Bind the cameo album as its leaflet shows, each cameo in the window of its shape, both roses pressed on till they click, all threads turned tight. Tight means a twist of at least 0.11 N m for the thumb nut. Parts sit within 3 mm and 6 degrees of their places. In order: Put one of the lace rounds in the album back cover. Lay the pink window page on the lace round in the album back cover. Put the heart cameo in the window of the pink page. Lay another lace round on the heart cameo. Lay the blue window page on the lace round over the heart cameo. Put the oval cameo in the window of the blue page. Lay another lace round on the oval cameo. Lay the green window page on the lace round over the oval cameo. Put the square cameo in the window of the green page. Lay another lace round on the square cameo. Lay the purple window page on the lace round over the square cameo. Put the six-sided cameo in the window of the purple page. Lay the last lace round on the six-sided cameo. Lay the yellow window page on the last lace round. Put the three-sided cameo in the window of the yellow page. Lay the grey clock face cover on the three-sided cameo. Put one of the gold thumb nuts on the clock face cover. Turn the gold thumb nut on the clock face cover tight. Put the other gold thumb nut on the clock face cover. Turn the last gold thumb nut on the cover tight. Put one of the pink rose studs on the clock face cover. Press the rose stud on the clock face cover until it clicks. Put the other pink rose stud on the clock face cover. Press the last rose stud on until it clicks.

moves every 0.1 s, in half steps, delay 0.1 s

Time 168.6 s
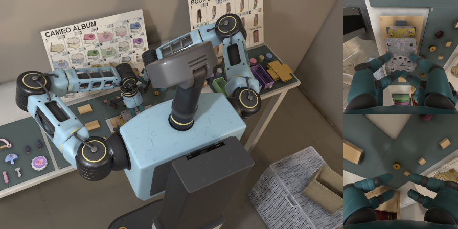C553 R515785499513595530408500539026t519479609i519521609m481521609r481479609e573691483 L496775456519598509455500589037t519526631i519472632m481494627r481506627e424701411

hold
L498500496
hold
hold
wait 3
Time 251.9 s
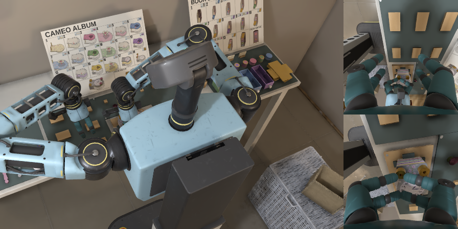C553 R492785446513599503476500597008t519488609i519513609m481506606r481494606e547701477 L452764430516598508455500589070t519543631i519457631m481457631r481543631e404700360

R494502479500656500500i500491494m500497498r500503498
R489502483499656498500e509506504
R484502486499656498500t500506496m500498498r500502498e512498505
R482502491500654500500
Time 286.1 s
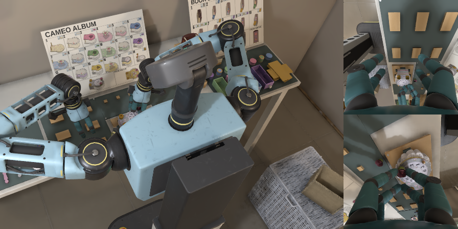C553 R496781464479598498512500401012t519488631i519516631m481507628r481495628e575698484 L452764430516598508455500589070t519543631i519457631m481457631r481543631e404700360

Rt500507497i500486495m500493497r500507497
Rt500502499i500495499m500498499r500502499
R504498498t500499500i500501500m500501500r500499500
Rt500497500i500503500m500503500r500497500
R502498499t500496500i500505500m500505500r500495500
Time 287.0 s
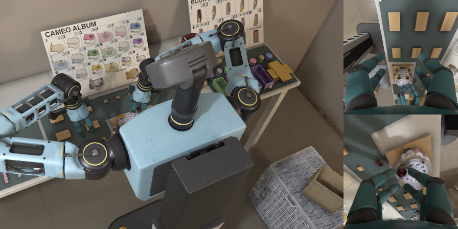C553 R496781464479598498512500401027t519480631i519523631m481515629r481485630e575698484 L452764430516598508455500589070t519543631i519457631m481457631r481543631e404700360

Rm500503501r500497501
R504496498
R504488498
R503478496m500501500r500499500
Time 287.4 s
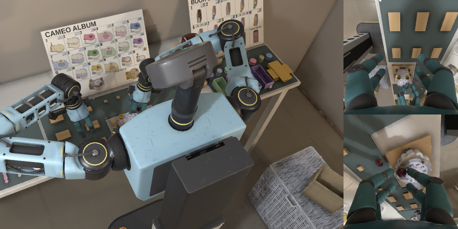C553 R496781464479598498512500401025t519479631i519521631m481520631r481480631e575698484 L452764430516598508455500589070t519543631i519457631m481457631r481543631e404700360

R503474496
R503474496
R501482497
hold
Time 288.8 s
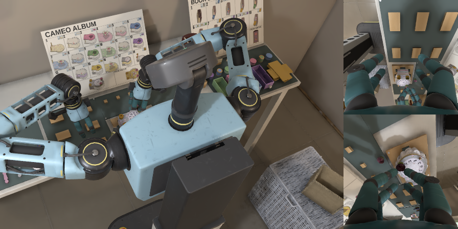C553 R496776464479598498512500401010t519487631i519513631m481514631r481487631e577696484 L452764430516598508455500589070t519543631i519457631m481457631r481543631e404700360

Rt500505500i500495500m500495500r500505500
Rt500505500i500495500m500495500r500505500
Rt500504500i500495500m500495500r500505500
R502502499t500501499i500497499m500498499r500502499
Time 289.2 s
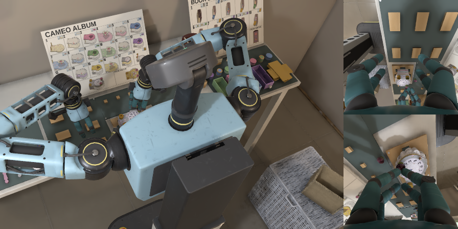C553 R496776464479598498512500401000t519493631i519508631m481508631r481492631e577696484 L452764430516598508455500589070t519543631i519457631m481457631r481543631e404700360

R502506499t500504498i500493497m500494498r500506498
R502510499
R502512499
R502512499t500504499r500505498
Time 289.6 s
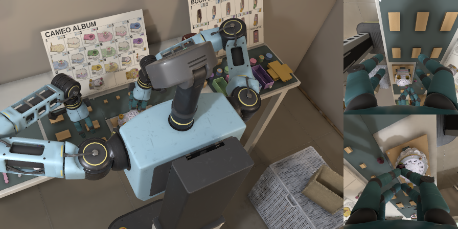C553 R496777464479598498512500401000t519494631i519507631m481507631r481494631e576696484 L452764430516598508455500589070t519543631i519457631m481457631r481543631e404700360

R502514499t500506498i500491496m500492496r500508496
R502516499
R501516497
R501516497
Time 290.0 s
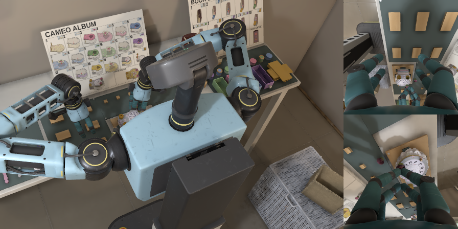C553 R496778464479598498512500401000t519494631i519507631m481506631r481494631e576696484 L452764429515598508455500589070t519543631i519457631m481457631r481543631e404700360

hold
hold
R502500499498502501500
R501484502498506501500t500501499i500496498m500498498r500502498
R499466516499528503500t500491500i500507500m500508500r500492500
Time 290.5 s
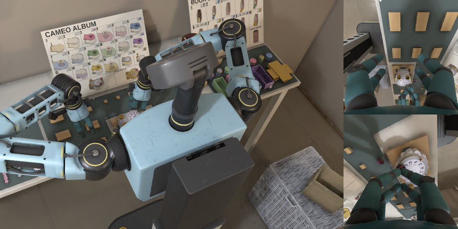C553 R496778464480598498512501401000t518494631i519507631m481506631r481494631e576696484 L452764430516598508455500589070t519543631i519457631m481457631r481543631e404700360

R496450533499554503500t500485500i500514500m500514500r500485500
R495458549501582502500t500486501i500514501m500514501r500486501
R495476563500602500500t500492500i500510500e489480496
R495502570500612500500t500497500
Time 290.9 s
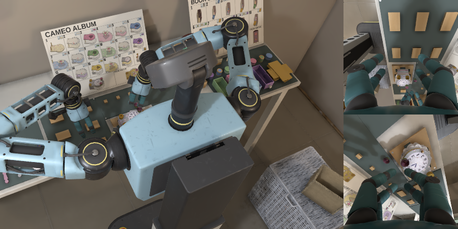C553 R495772468479598503487500401019t518482631i519517631m481517631r481483631e577694484 L452764430516598508455500589070t519543631i519457631m481457631r481543631e404700360

R495522570500612500500r500498500
R497548557500592500500
R502568539502568499500
R504570521503538501500
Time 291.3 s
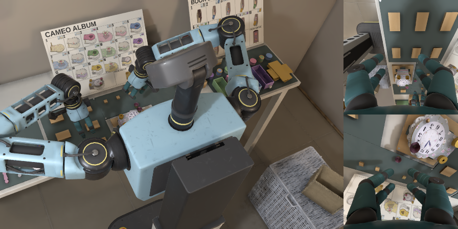C553 R494774480485598513432500427027t518479631i519522631m481521631r481479631e573694484 L451764430516598508455500589070t519543631i519457631m481457631r481543631e404700360

R504556507
R503534501
hold
hold
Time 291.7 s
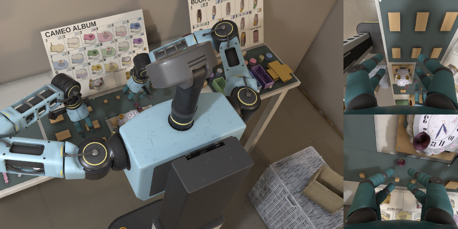C553 R494784483488598516421500439027t518479631i519522631m481522631r481479631e570699484 L452764430516598508455500589070t519543631i519457631m481457631r481543631e404700360

hold
hold
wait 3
R501510497
R501520497
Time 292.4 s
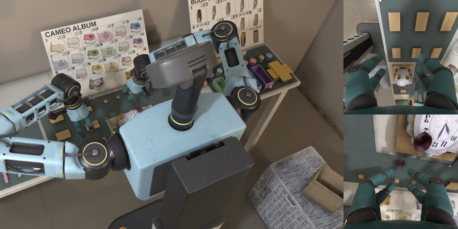C553 R494785483487598517421500439027t518479631i519522631m481522631r481479631e570699484 L452764430516598508455500589070t519543631i519457631m481457631r481543631e404700360

R501534497e484514499
R501542497
R501540497500500500500
R503532496
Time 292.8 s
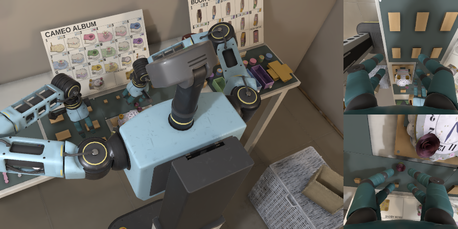C553 R494790483487598517421500439027t518479631i519522631m481522631r481479631e568701484 L452764430516598508455500589070t519543631i519457631m481457631r481543631e404699360

R504518498
hold
hold
hold
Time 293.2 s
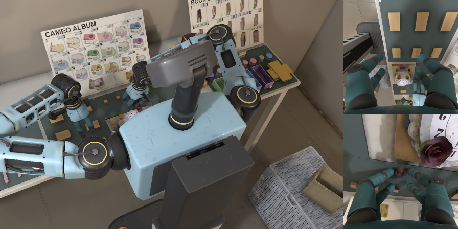C553 R494794482488598517421500439027t518479631i519522631m481522631r481479631e567703484 L452764430516598508455500589070t519543631i519457631m481457631r481543631e404699360

R502500499t500505500i500495500m500495500r500506500
hold
Rt500505500m500494500
Rt500505500i500495500m500494500r500506500
Rt500505500i500495500m500495500r500506500
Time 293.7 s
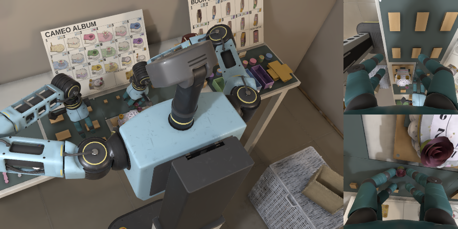C553 R494794482488598517421500439018t518484631i519518631m481516631r481484631e567703484 L451764430516598508455500589070t519543631i519457631m481457631r481543631e404699360

Rt500499500i500501500m500495500
Rt500504499i500494498m500495498r500505498
Rt500508496i500487495m500490495r500509495
R502496499t500511495i500483493m500487493r500513493
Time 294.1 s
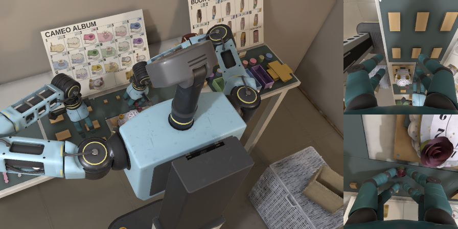C553 R494794482488598517421500439015t518485631i519517631m481510630r481490630e567703484 L452764430516598508455500589070t519543631i519457631m481457631r481543631e404699360

R502482499
R502462499t500510496i500483493m500491496r500509496
R503432496t500510497
R504410494500492500500
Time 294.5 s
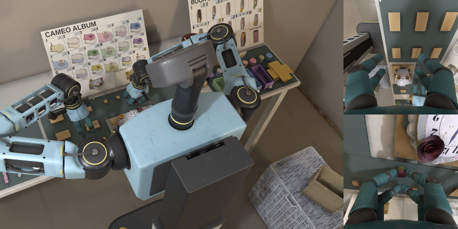C553 R494790482487598516421500439012t518487630i519515631m481506628r481494628e568702484 L451764430516598508455500589070t519543631i519457631m481457631r481543631e404699360

R505400475500462500500
R508408458500430500500e538452496
R512432438500400500500e538466496
R514460428499384498500e535482498
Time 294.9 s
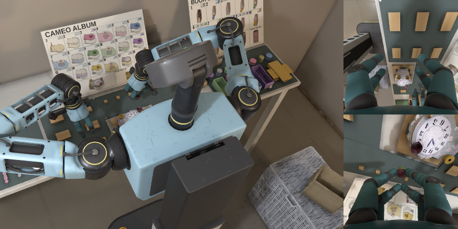C553 R495775478483598513437500422012t518487631i519515631m481506628r481494628e573695484 L452764430516598508455500589070t519543631i519457631m481457631r481543631e404699360

R517482422499378498500e527496500
R519494421499376498500e519506502
R523498421498376501500e516506501
R525500420498376501500
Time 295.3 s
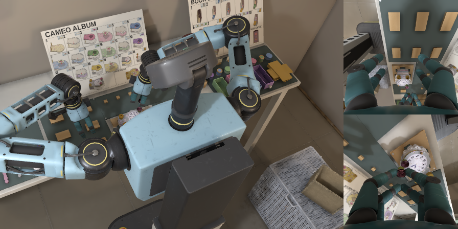C553 R497772465480598500501501400012t518487631i519515631m481506628r481494628e578693484 L452764430516598508455500589070t519543631i519457631m481457631r481543631e404700360

R526502427498384501500
R526506436498398501500
R521516452498424501500
R515524468500450500500
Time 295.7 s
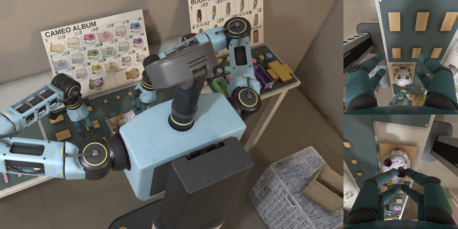C553 R501772454483598488561500420012t518487631i519515631m481506628r481494628e579694484 L452764430516598508455500589070t519543631i519457631m481457631r481543631e404700360

R509520482500474500500
hold
hold
R502500499
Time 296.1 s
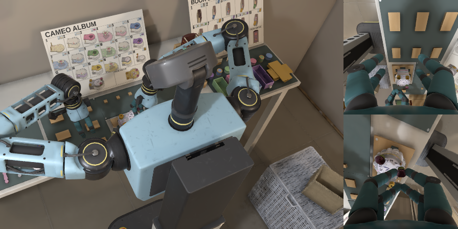C553 R502775451486598485573500431012t518487631i519515631m481506628r481494628e578697484 L452764430516598508455500589070t519543631i519457631m481457631r481543631e404700360

R502500499500500500500
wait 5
R502500499
R502504499
R502510499
R500512500
R500514500
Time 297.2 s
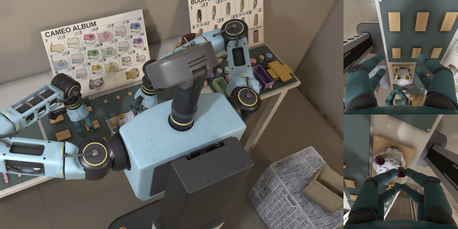C553 R502776451486598485573500431012t518487631i519515631m481506628r481494628e578697484 L452764430516598508455500589070t519543631i519457631m481457631r481543631e404700360

R502514499
R502514499
R502514499
R502514499
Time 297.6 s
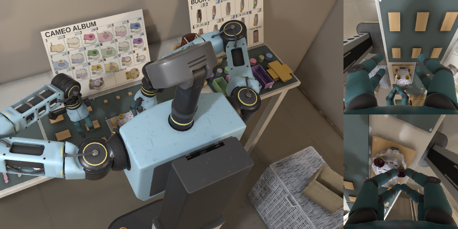C553 R502779451486598485573500431012t518487631i519515631m481506628r481494628e577698484 L452764430516598508455500589070t519543631i519457631m481457631r481543631e404700360

R502512499
R502510499
hold
hold
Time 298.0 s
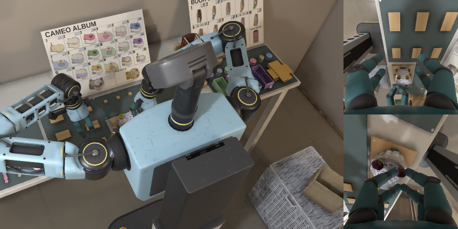C553 R502781451486598485573500431012t518487631i519515631m481506628r481494628e577699485 L452764430516598508455500589070t519543631i519457631m481457631r481543631e404700360

hold
hold
Rt500505498i500491497m500496498r500504498
R502498499t500501500i500501500m500499500r500499500
Rt500498500i500502500m500502500r500498500
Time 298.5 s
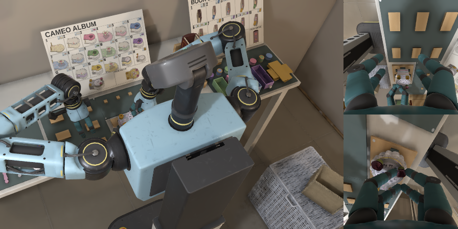C553 R502781451486598485573500431013t518487631i519516631m481506628r481494628e577700485 L452764430516598508455500589070t519543631i519457631m481457631r481543631e404700360

Rt500496500i500504500m500504500r500496500
Rt500493500i500505500m500509501r500492501
Ri500505500m500510502r500490502
Rt500497500i500501500m500509502r500491502
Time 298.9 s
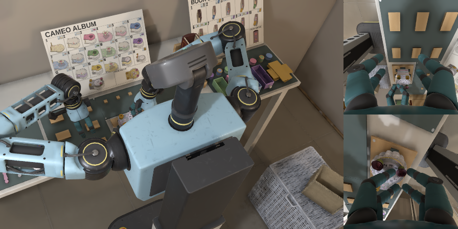C553 R502781451486598485573500431024t518481631i519521631m481512629r481488629e577700485 L452764430516598508455500589070t519543631i519457631m481457631r481543631e404700360

Ri500499500
Rm500504501r500496501
R502498499
R504492498
R503484496
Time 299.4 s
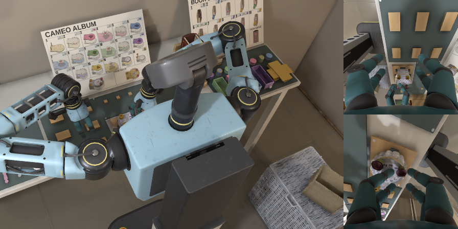C553 R502781451486598485573500431025t518480631i519521631m481519631r481481631e577700485 L452764430516598508455500589070t519543631i519457631m481457631r481543631e404700360

R503476496
R503474496
R504478498
R504486498
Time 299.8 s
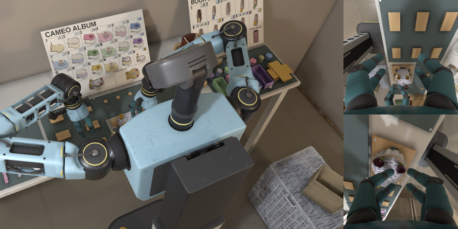C553 R502778451486598485573500431025t518480631i519521631m481520631r481480631e577698484 L452764430516598508455500589070t519543631i519457631m481457631r481543631e404700360

hold
hold
hold
Rt500505500i500495500m500495500r500505500
hold
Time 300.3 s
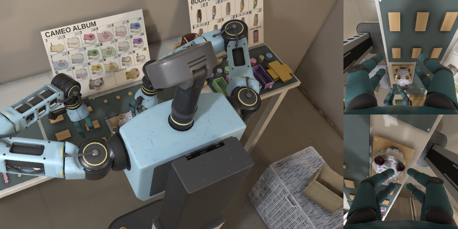C553 R502776450486598485573500431025t518480631i519521631m481520631r481480631e578697484 L452764430516598508455500589070t519543631i519457631m481457631r481543631e404700360

Ri500495500m500495500r500505500
Rt500505500i500495500m500495500r500505500
Ri500495500m500495500r500505500
Rt500505500i500495500m500495500r500505500
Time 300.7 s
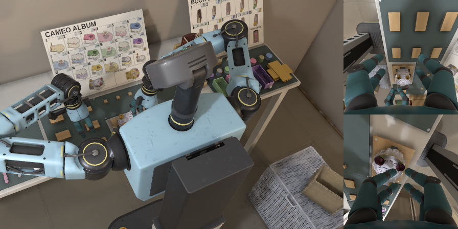C553 R502776450486598485573500431014t518485631i519515631m481514631r481485631e578697484 L452764430516598508455500589070t519543631i519457631m481457631r481543631e404700360

Rt500505500i500495500m500495500r500505500
Rt500505500i500495500m500495500r500505500
Rt500505500i500495500m500495500r500505500
Rt500505500i500495500m500495500r500505500
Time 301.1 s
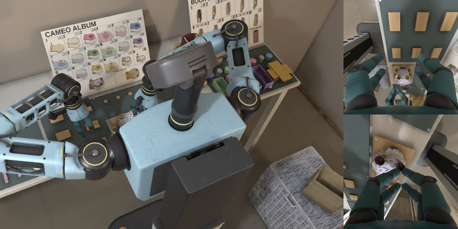C553 R502776450486598485573500431002t518491631i519509631m481509631r481491631e578697484 L452764430516598508455500589070t519543631i519457631m481457631r481543631e404700360

R502500499t500502499i500496498m500496498r500504498
R502504499t500506497i500490495m500490495r500510495
R502508499t500504498i500493497m500493497r500507497
R502512499m500494498r500506498
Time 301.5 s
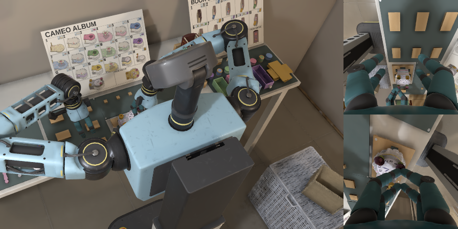C553 R502777451486598485573500431000t518494631i519506631m481506631r481494631e578698484 L452764430516598508455500589070t519543631i519457631m481457631r481543631e404700360

R502512499
R502512499i500494498m500495498
R502514499t500506498i500491496m500491496r500510496e496504500
R502516499e496504500
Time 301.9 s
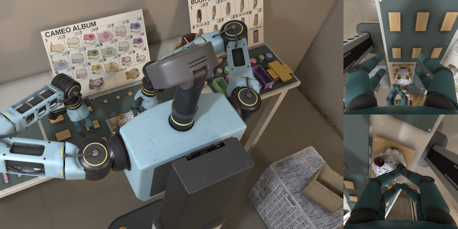C553 R502777451486598485573500431000t518494631i519507631m481506631r481494631e578698484 L452764429515598508455500589070t519543631i519457631m481457631r481543631e404700360

R502516499r500509496e496504500
hold
hold
R504516498
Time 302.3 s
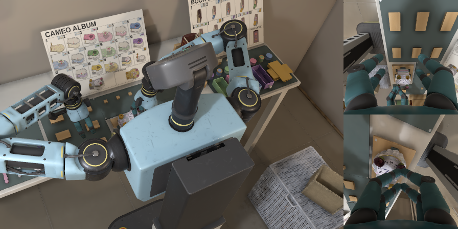C553 R502778451486598486573500431000t518495631i519507631m481506631r481494631e577697484 L452764429515598508455500589070t519543631i519457631m481457631r481543631e404700360

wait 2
R506502499t500502499i500494498m500495497r500505497
R513488503t500486502i500511502m500511501r500488501
R530474516t500469502i500529502m500530501r500469501
R551458531500500500500t500466500i500535500m500535500r500464500
R575456543t500476499m500527499
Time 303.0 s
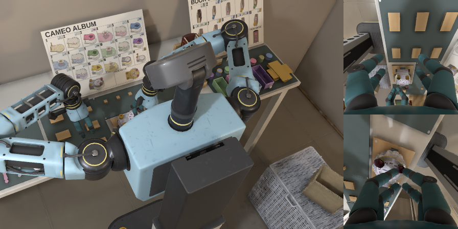C553 R504777452486598485573500431019t518481633i519516632m481516632r481484632e579697484 L451764430516598508455500589070t519543631i519457631m481457631r481543631e404700360

R591458553501500497500t500489498
R599464560503500496500e619488470
R603466563
R594470558
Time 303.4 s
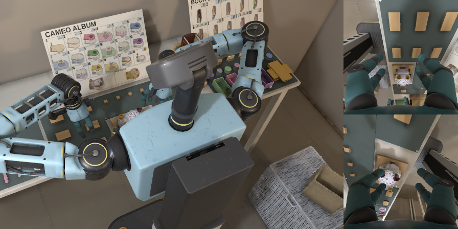C553 R517770460486598486573500431068t518457631i519542631m481542631r481458631e597695481 L452764430516598508455500589070t519543631i519457631m481457631r481543631e404700360

R583474550
R565480537501498497500
R547486528503498496500
R528492515
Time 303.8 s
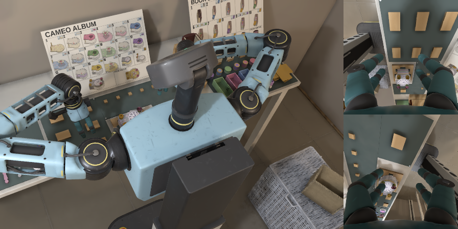C553 R531765469486598487573501431069t518457631i519543631m481543631r481457631e613696474 L452764430516598508455500589070t519543631i519457631m481457631r481543631e404700360

R513496507501500497500
R505498502
hold
hold
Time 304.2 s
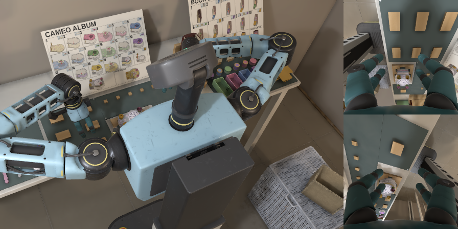C553 R534764471488598487573500432069t518457631i519543631m481543631r481457631e616696472 L452764430516598508455500589070t519543631i519457631m481457631r481543631e404700360

hold
hold
hold
hold
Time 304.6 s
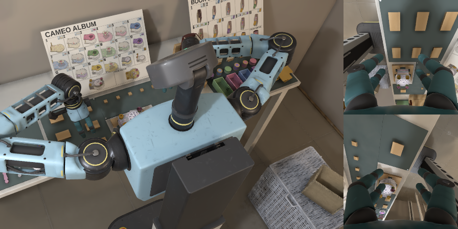C553 R535764471488598487573500432069t518457631i519543631m481543631r481457631e616696472 L452764430515598508455500589070t519543631i519457631m481457631r481543631e404700360

hold
hold
hold
hold
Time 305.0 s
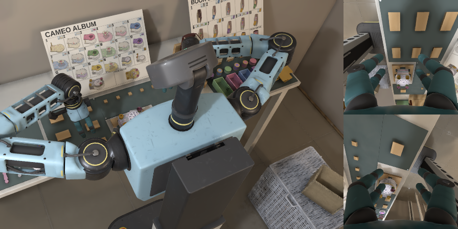C553 R534764471488598487573500432069t518457631i519543631m481543631r481457631e616696472 L452764430515598508455500589070t519543631i519457631m481457631r481543631e404700360

done
